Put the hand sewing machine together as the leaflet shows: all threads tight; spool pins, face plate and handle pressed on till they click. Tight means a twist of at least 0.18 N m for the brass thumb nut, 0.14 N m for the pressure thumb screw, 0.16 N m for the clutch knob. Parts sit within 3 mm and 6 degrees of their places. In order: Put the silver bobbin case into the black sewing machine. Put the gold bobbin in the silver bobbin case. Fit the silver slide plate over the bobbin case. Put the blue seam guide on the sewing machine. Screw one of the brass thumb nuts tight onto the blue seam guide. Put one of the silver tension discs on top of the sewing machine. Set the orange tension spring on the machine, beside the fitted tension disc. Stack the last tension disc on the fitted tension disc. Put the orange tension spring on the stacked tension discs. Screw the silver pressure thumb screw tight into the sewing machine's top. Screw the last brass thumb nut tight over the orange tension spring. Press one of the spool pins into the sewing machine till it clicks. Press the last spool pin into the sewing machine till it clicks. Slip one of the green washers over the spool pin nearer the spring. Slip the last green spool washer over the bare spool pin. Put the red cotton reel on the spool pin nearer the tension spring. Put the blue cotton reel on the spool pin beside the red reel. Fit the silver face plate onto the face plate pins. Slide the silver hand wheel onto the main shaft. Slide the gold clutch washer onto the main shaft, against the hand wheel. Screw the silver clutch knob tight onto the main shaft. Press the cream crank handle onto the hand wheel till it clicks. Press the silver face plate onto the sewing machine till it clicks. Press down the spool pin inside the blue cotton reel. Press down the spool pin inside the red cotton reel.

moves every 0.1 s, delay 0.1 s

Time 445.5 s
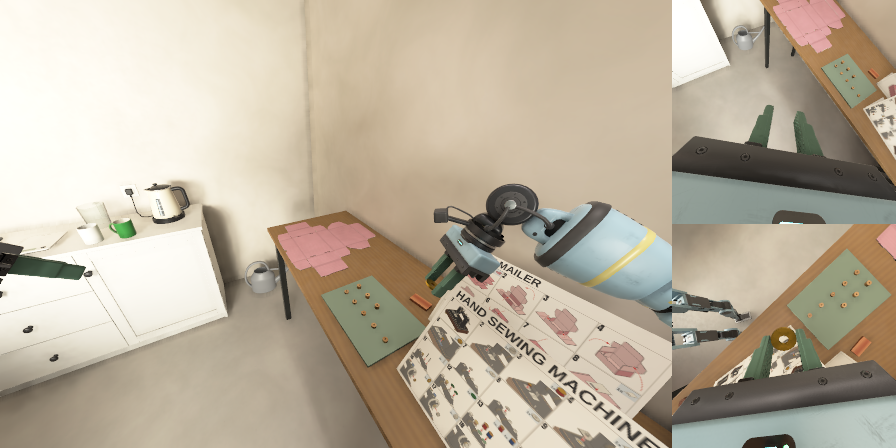C526 R555581339453588505504497600033e626558278 L401555319518573566597500474030e358530215

R504487491500500504500
hold
hold
hold
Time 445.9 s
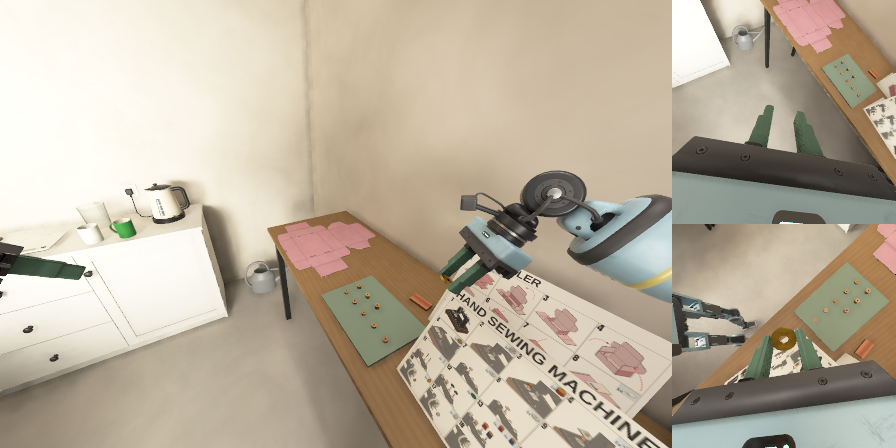C526 R557576335448585505505497600033e628558275 L401555319517573566597500474030e358530215

hold
B499497495
B498492487
B498487478
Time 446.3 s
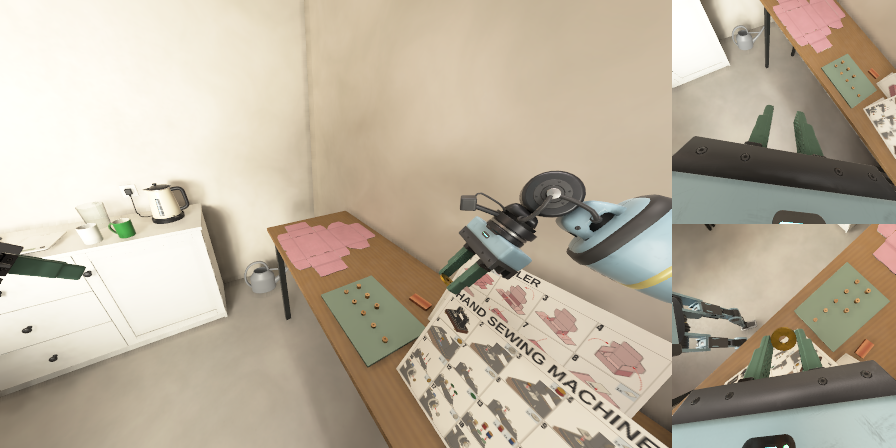C526 R557576335448586505505497600033e630558274 L401555319518573566597500474030e360530215

B497482469
B495478461
B494474454
B494470448
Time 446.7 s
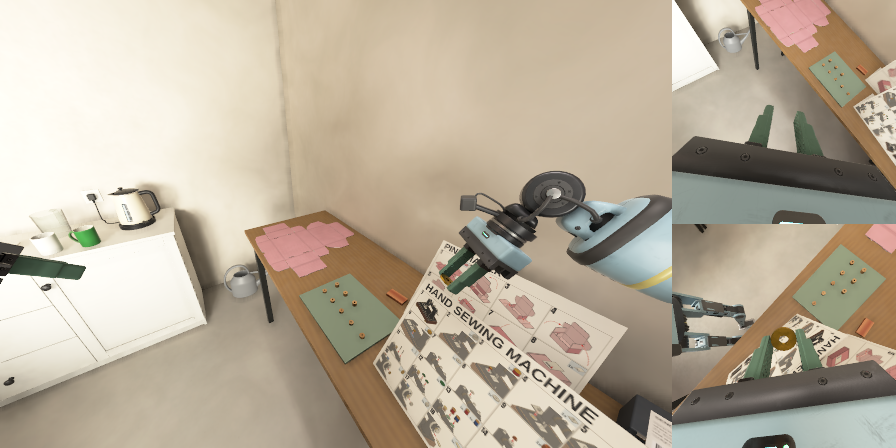C526 R557576335448585505505497600033e631558272 L401555319518573566597500474030e360530217

B493467443
B492466440
B492465438
B492465438
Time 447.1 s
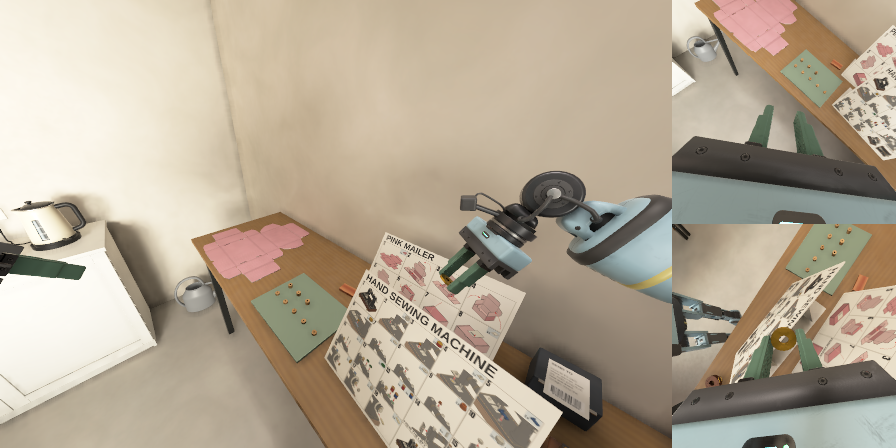C526 R557576335448585505505497600033e628558275 L401555319517573566597500474030e358530214

B492466439
B492467442
B493469446
B494472450
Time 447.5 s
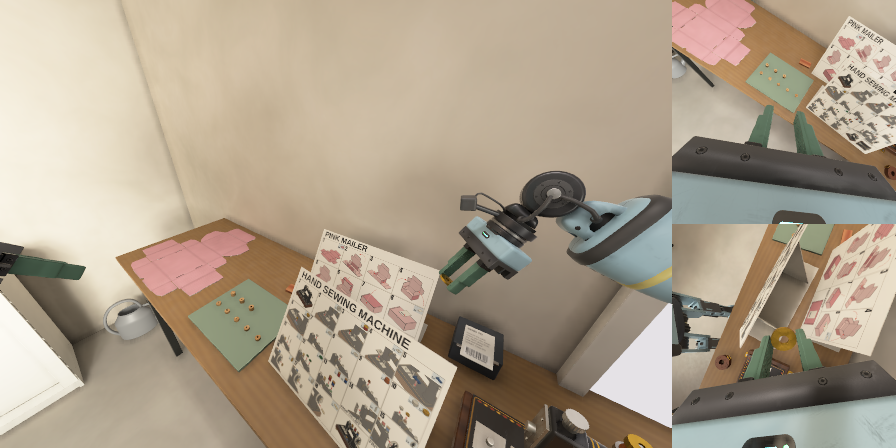C526 R557576335448585505505497600033e631558272 L401555319517573566597500474030e360530217

B495475456
B496479464
B497484472
B498489481
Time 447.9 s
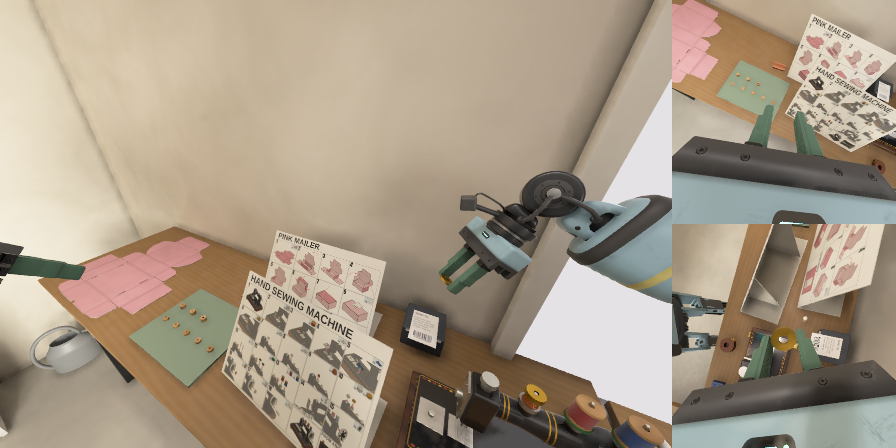C526 R557576335448585505505497600033e628558275 L401555319517573566597500474030e358530215

B499495490
B499499497
B500499499
B500498498
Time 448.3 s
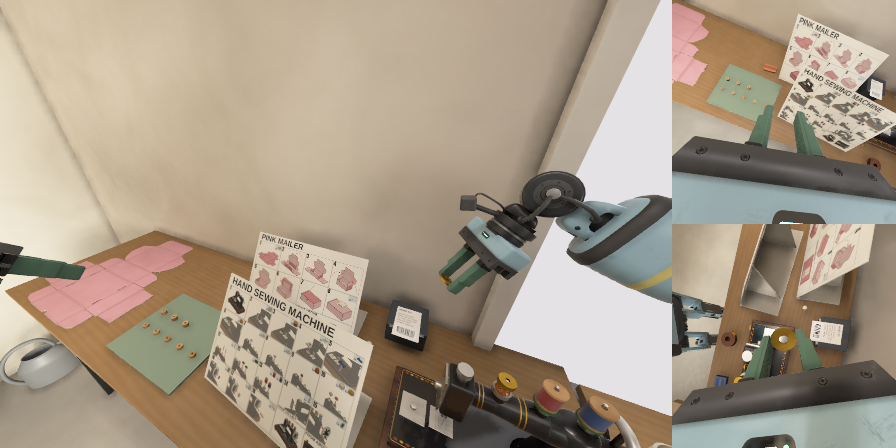C526 R557576335448585505505497600033e629558276 L401555319517573566597500474030e359530215

B500498496
B499497494
B499495492
B499494491
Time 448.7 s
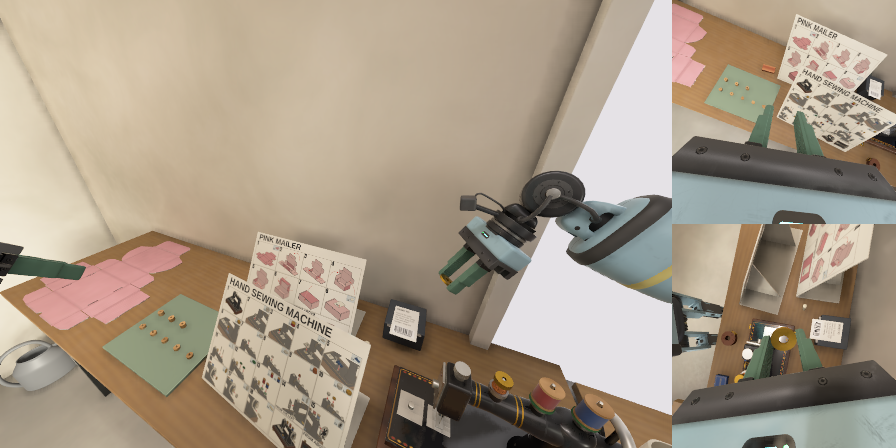C526 R557576335448585505505497600033e629558275 L401555319517573566597500474030e359530215

B499494490
B499494489
B499493488
B498492486
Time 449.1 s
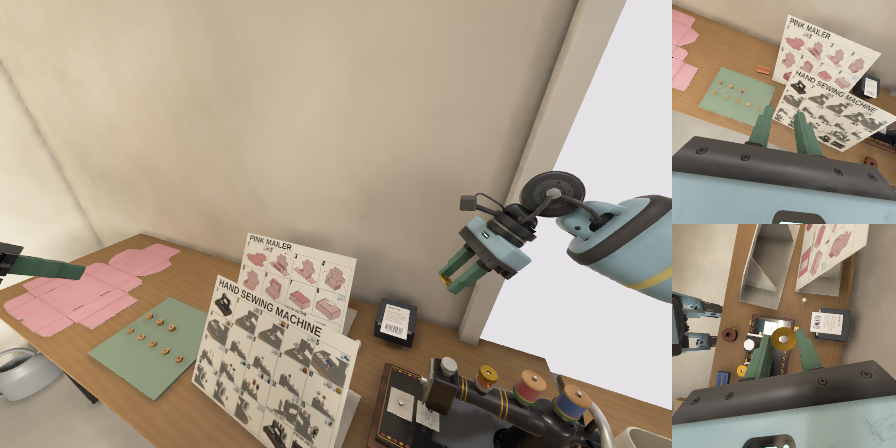C526 R557576335448585505505497600033e629558275 L401555319517573566597500474030e359530215

B498492485
B498492485
B499491485
B499490484
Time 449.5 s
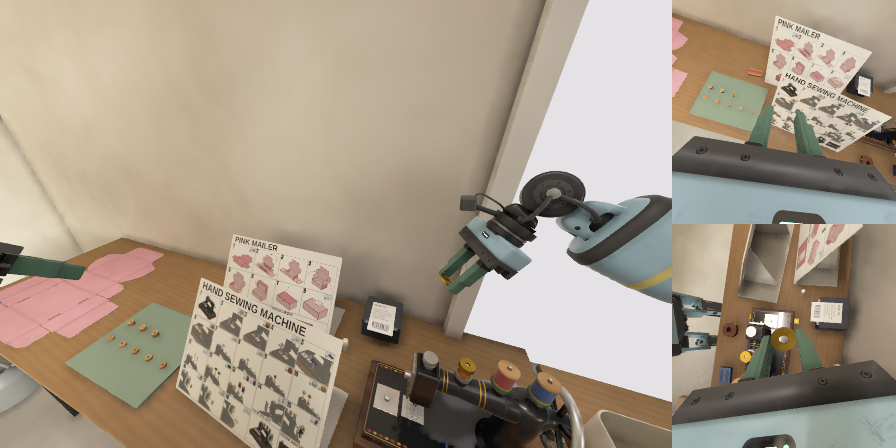C526 R557576336448585505505497600033e629558275 L401555319517573566597500474030e359530215

B498490483
B498490483
B498490483
B498490483
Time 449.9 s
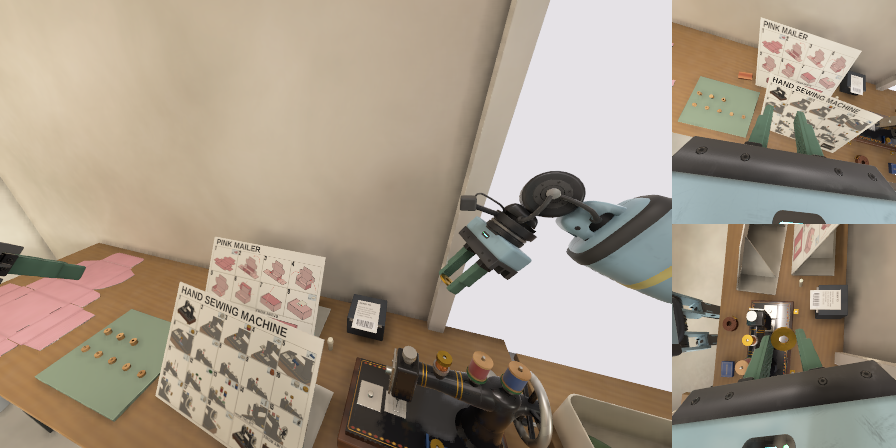C526 R557576335448585505505497600033e629558275 L401555319517573566597500474030e359530215

B498491482
B498491483
B498490483
B498490484
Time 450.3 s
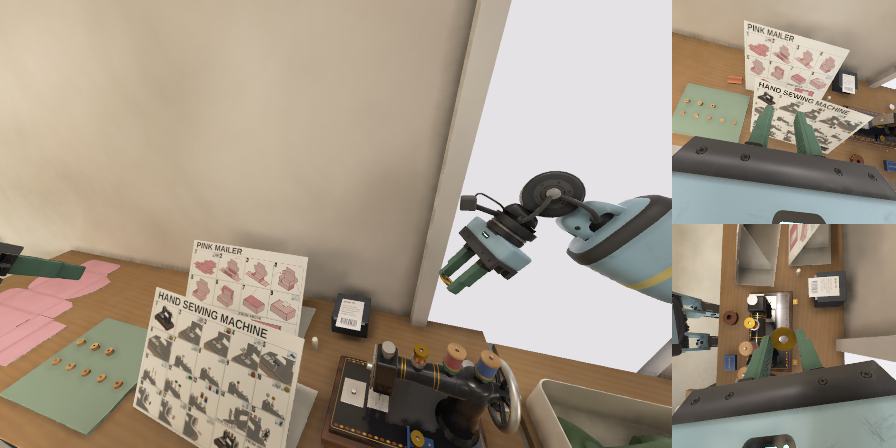C526 R557576335448585505505497600033e629558274 L401555319517573566597500474030e359530215

B499491485
B499492485
R499500500 B499492486
B498493487
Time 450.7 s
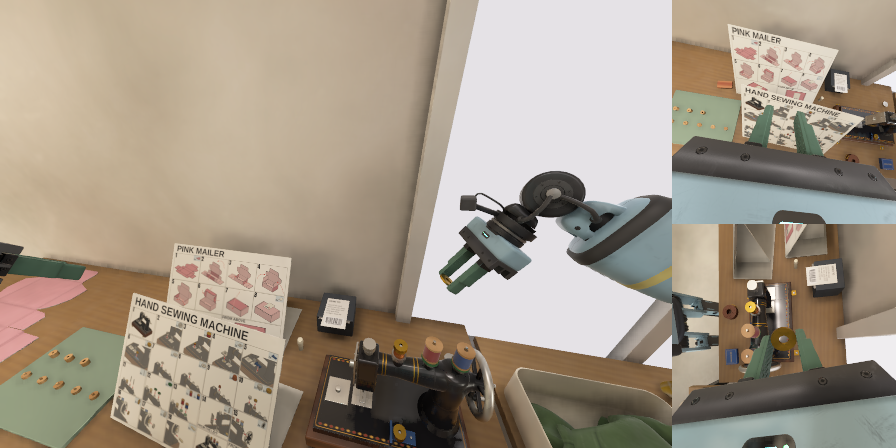C526 R557576335448585505505497600033e629558275 L401555319517573566597500474030e359530215

B498493488
B499494489
B499494490
B499495492
